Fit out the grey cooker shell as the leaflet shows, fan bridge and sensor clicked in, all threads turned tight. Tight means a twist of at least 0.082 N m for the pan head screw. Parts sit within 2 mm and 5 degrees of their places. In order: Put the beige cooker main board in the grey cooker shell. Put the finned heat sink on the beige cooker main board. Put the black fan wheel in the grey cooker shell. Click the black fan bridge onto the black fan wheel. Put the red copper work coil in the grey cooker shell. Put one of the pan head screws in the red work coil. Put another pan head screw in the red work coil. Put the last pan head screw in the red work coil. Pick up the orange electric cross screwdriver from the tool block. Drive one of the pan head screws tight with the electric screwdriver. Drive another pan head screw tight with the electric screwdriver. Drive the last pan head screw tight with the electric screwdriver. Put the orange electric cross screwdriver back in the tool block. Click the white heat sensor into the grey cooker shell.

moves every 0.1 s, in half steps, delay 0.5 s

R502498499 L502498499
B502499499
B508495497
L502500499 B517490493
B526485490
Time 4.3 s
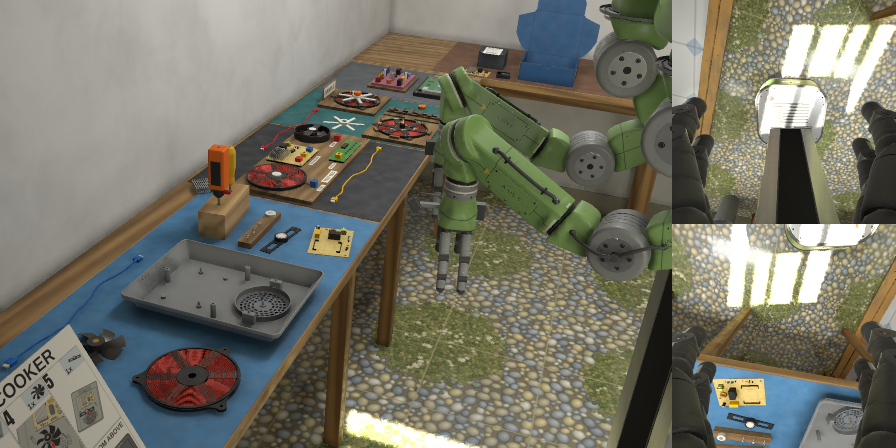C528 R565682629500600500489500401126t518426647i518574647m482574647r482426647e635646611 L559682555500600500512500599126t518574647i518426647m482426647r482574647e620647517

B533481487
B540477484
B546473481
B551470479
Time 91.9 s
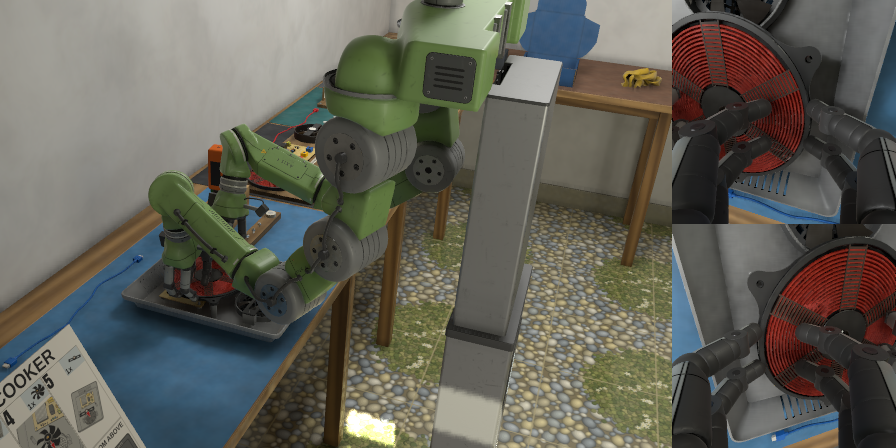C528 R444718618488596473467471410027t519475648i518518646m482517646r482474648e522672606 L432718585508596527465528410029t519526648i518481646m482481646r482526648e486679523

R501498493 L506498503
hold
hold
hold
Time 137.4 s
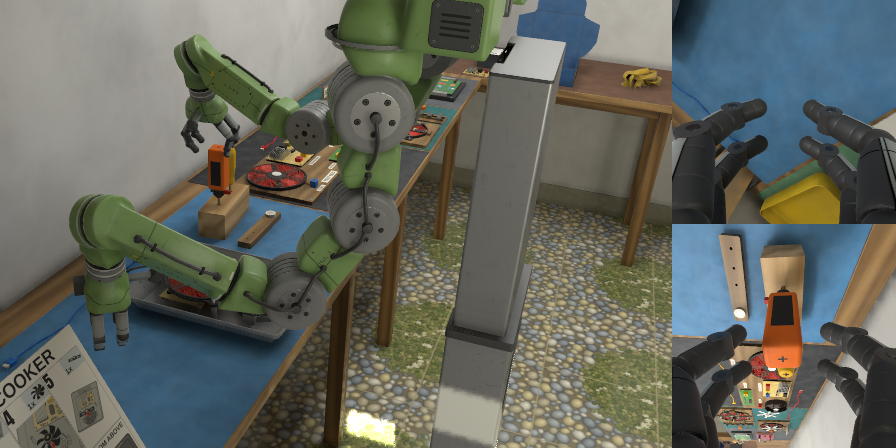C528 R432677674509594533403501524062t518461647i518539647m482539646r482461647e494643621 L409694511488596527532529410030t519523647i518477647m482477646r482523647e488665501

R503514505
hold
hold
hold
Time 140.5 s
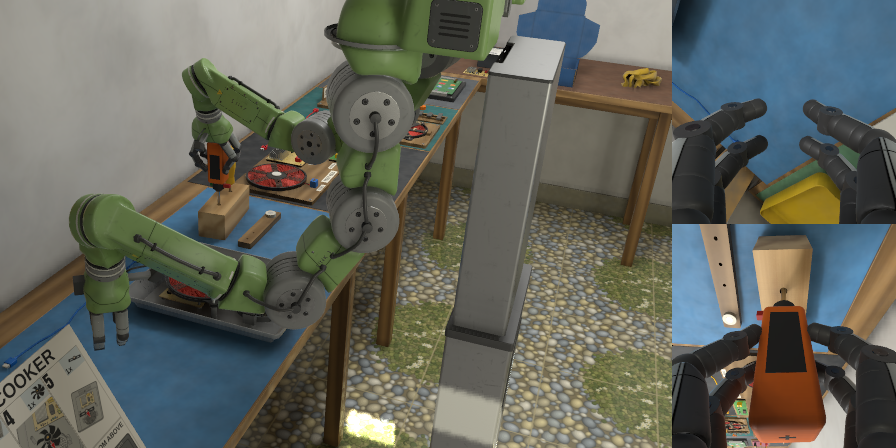C528 R434686679507594534403500522034t519476645i518526646m482526646r482475645e495645623 L409694511488596527532529410030t519523647i518477647m482477646r482523647e488665501

hold
hold
R510498477
R520498451
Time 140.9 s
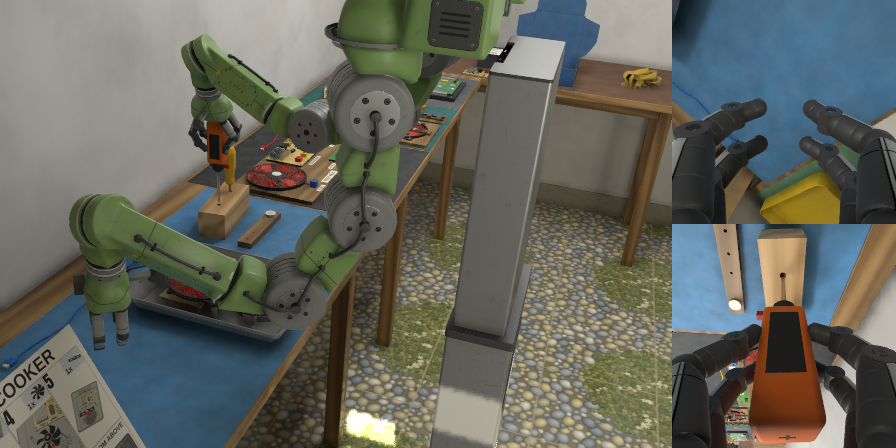C528 R434674679507594534403500522034t519476645i518526646m482526646r482475645e494639624 L409694511488596527532529410030t519523647i518477647m482477646r482523647e488665501

R532498427
R537496408
R542498392e550510444 Le497502499
R546500385e561492441 Le496504500
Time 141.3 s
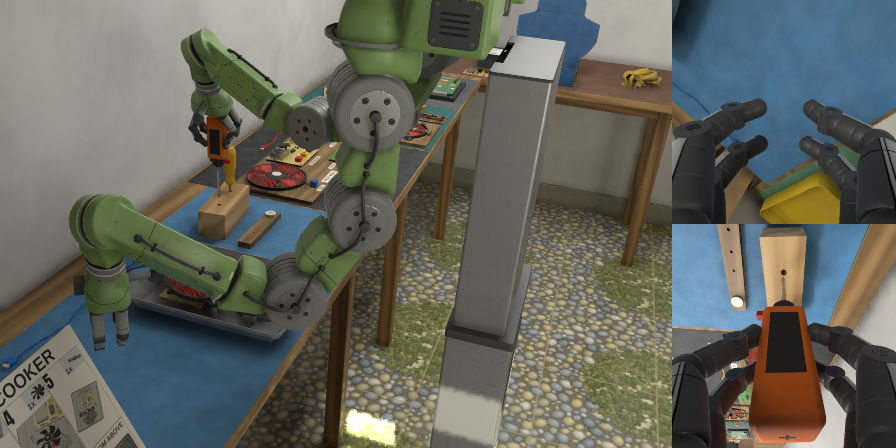C528 R434672679508594534403500523034t519476645i518526646m482526646r482475645e494640623 L409694511488596527532529410030t519523647i518477647m482477646r482523647e488665501

R547502383e567480442 Le496504500
R547502383
R548500384
R547500387
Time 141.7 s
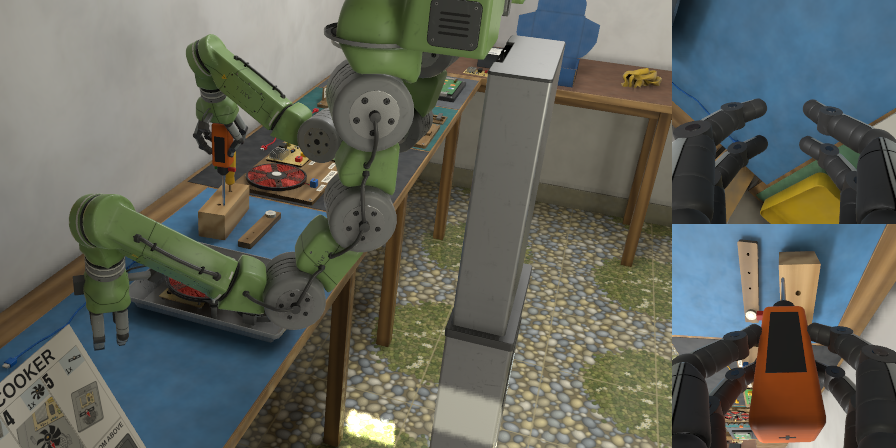C528 R440672662507594534403499522034t519476645i518526646m482526646r482475645e504644612 L409694511488596527532529410030t519523647i518477647m482477646r482523647e488665501

R542502399
R536504413
R523514445
R512524476
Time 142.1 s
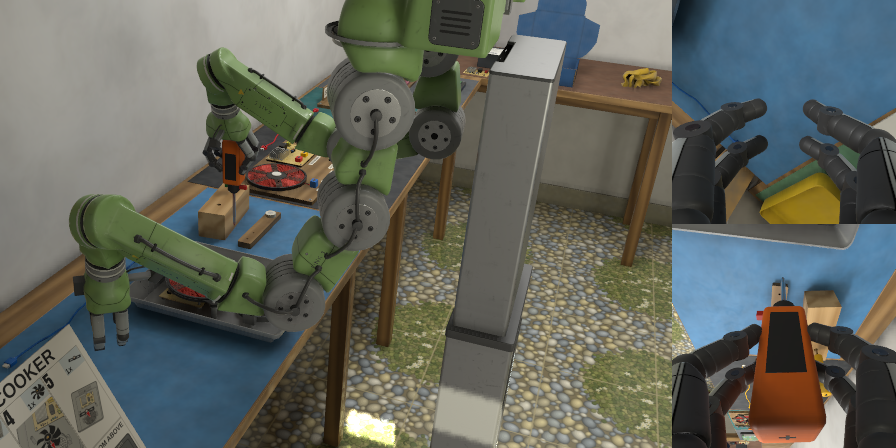C528 R450673637507594534402499522034t519476645i518526646m482526646r482475645e518642601 L410695510488596527532529410030t519523647i518477647m482477646r482523647e487666501

R505520493
hold
hold
hold
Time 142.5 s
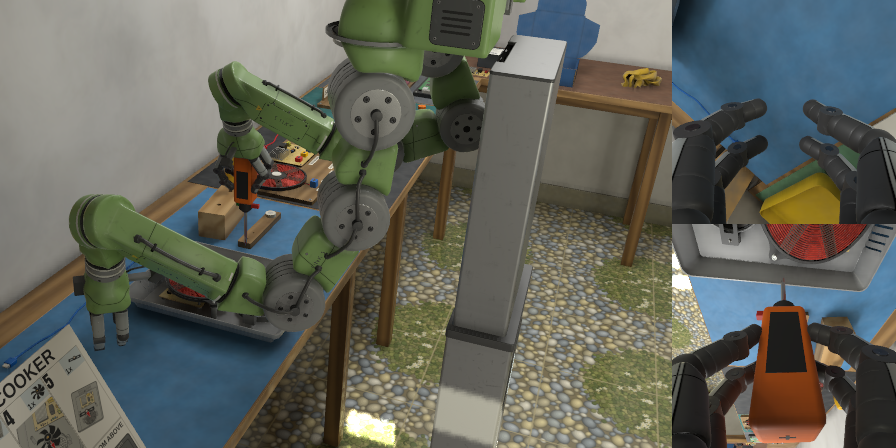C528 R458673617507594534402499522034t519476645i518526646m482526646r482475645e527640596 L409694510488596527532529410030t519523647i518477647m482477646r482523647e487666501

hold
hold
R504506498501500502500
R504514498
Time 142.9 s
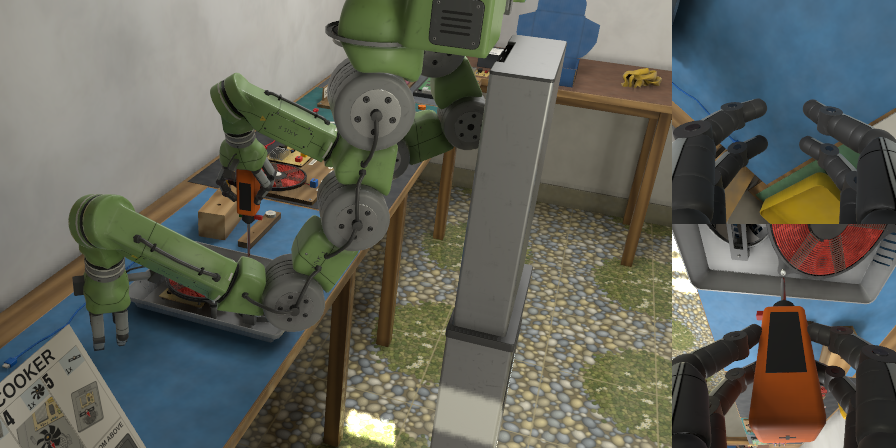C528 R458677616508594534403500523034t519476645i518526646m482526646r482475645e527642596 L409695511488596527532529410030t519523647i518477647m482477646r482523647e487666501

R504510498
hold
hold
hold
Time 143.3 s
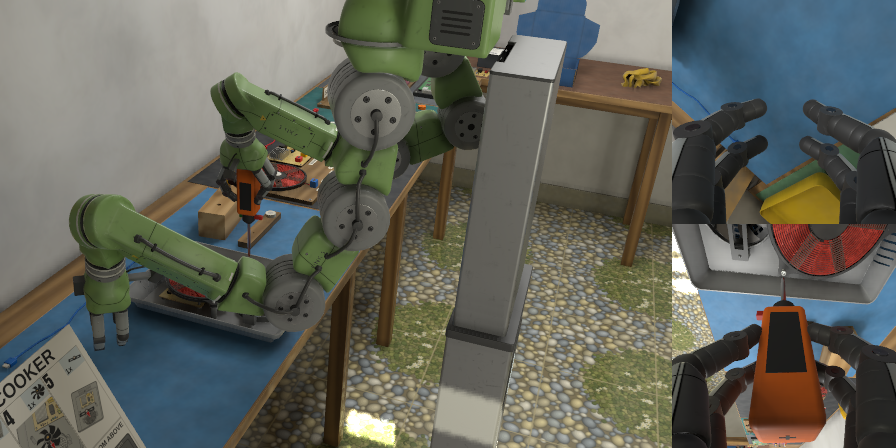C528 R459677615508594534403500523034t519476645i518526646m482526646r482475645e527643596 L409694510488596527532529410030t519523647i518477647m482477646r482523647e487666501

R503504501e503500501
R501510502499500503500t500538479i500445461m500446462r500552465e503504501
R503508501
hold
hold
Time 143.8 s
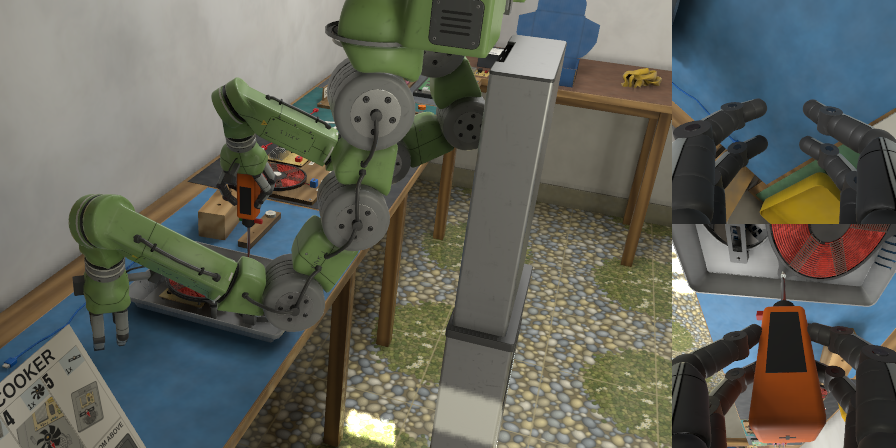C528 R459679615507594534403499523034t519476645i518526646m482526646r482475645e528644596 L409694511488596527532529410030t519523647i518477647m482477646r482523647e487666501

R500500500500500500500
hold
R503500501
hold
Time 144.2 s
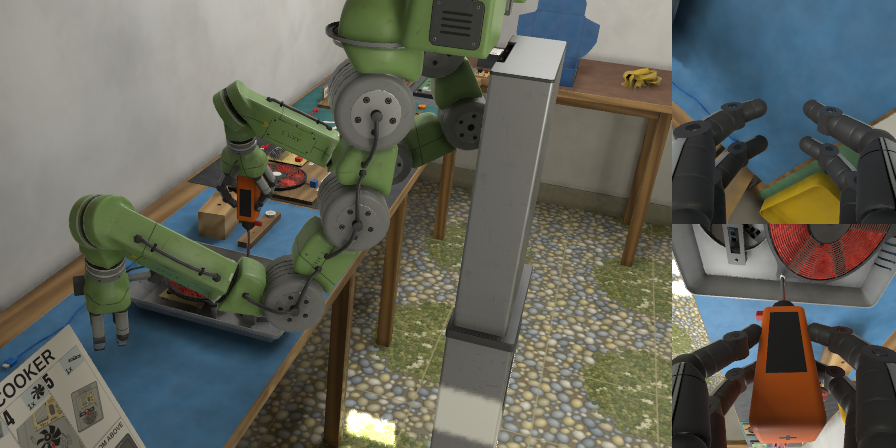C528 R459681615506594534403498523034t519476645i518526646m482526646r482475645e529645596 L409694510488596527532529410030t519523647i518477647m482477646r482523647e487666501

R503504501
R503506501
R503508501e503500501
R503510501e503500501
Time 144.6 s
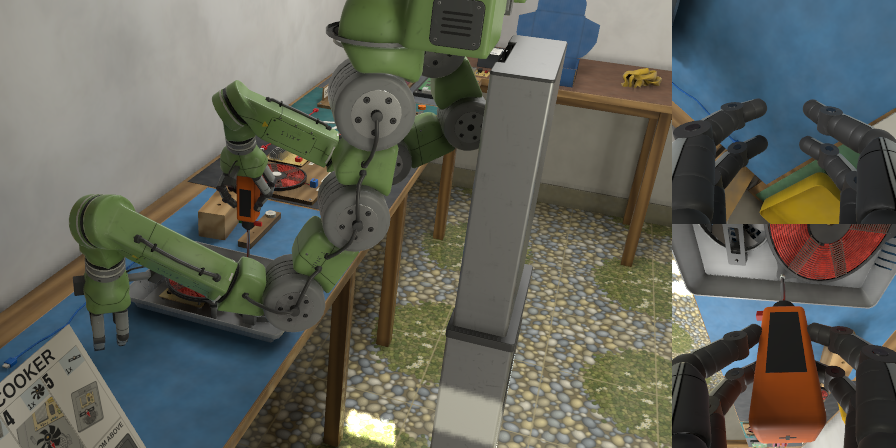C528 R459681615507594534403499523034t519476645i518526646m482526646r482475645e528644596 L409694510488596527532529410030t519523647i518477647m482477646r482523647e487666501

Re503500501
hold
R504510503
Re503496501
hold
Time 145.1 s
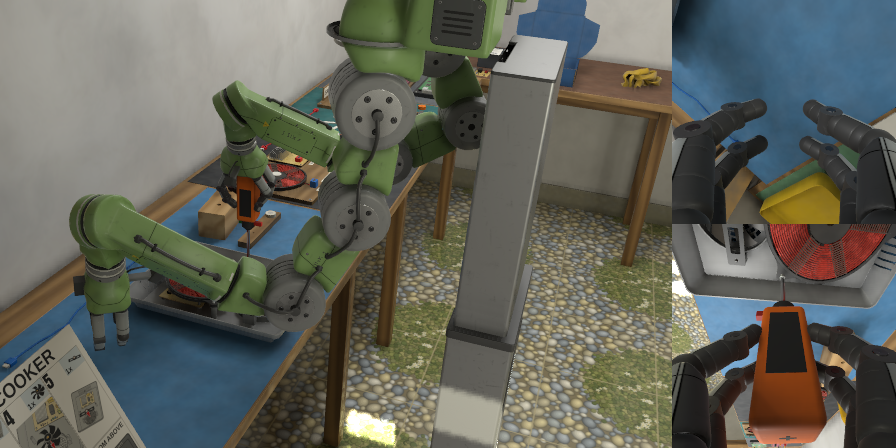C528 R459681615506594534403498523034t519476645i518526646m482526645r482475645e528644596 L410694510488596527532529410030t519523647i518477647m482477646r482523647e487665501

hold
R503510501
hold
hold
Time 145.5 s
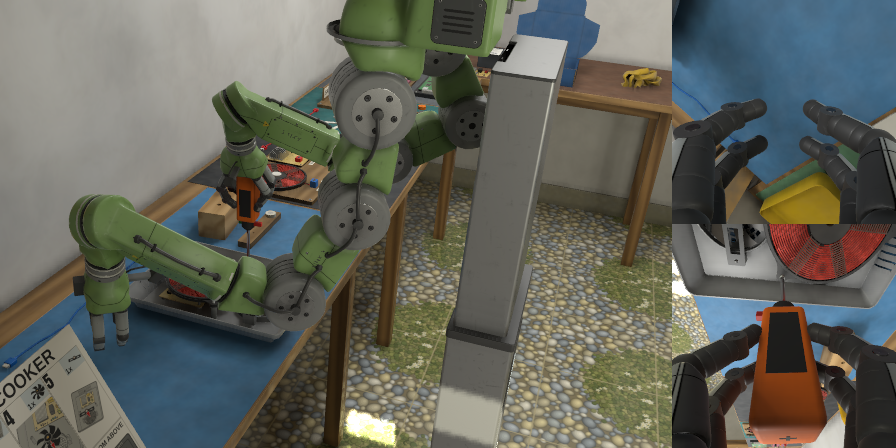C528 R458681615506594534403499523034t519476645i518526646m482526645r482475645e529643596 L409694510488596527532529410030t519523647i518477647m482477646r482523647e487665501

hold
R505510502i501446461m501446463r501552466
hold
hold
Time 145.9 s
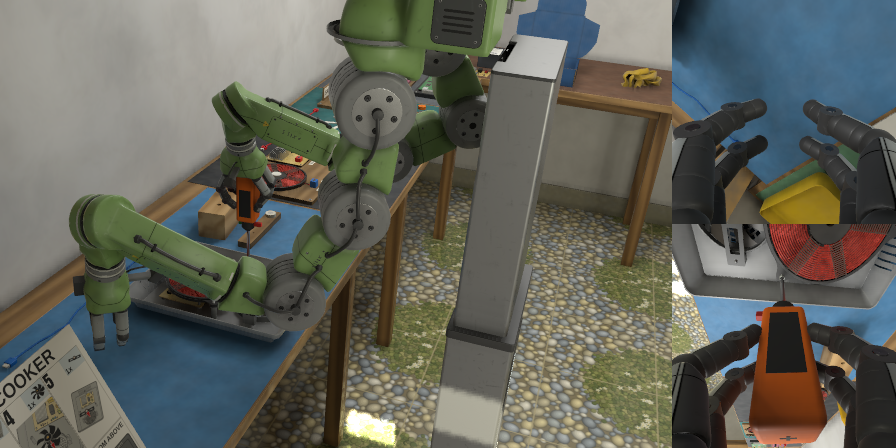C528 R458681615506594534403499522034t519476645i518526646m482526645r482475645e528643596 L410694510488596527532529410030t519523647i518477647m482477646r482523647e487665501

hold
hold
hold
R504508503
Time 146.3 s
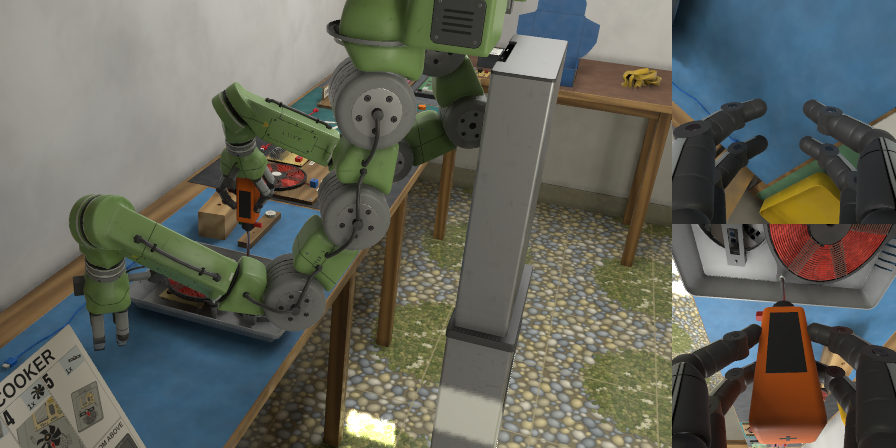C528 R458682615506594534403498522034t519476645i518526646m482526645r482475645e529643596 L409694510488596527532529410030t519523647i518477647m482477646r482523647e487665501

hold
R503508501
R503508501
hold
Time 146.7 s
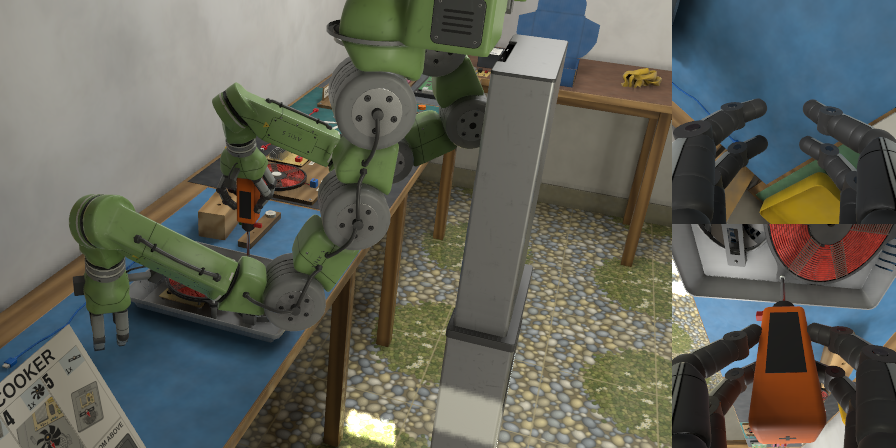C528 R459682615506594534403498523034t519476645i518526646m482526645r482475645e529643596 L409694510488596527532529410030t519523647i518477647m482477646r482523647e487665501

R504508503
hold
hold
R503508501
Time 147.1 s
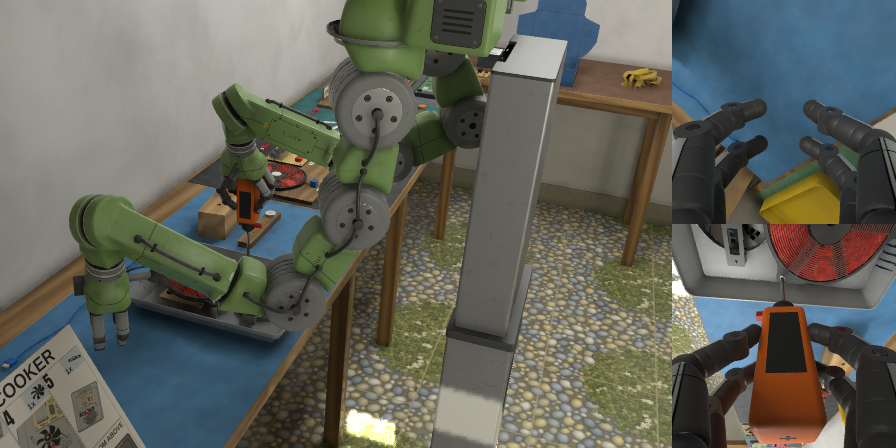C528 R458682615506594534403499523034t519476645i518526646m482526645r482475645e529644596 L410694510488596527532529410030t519523647i518477647m482477646r482523647e487665501

hold
hold
R504508503
hold
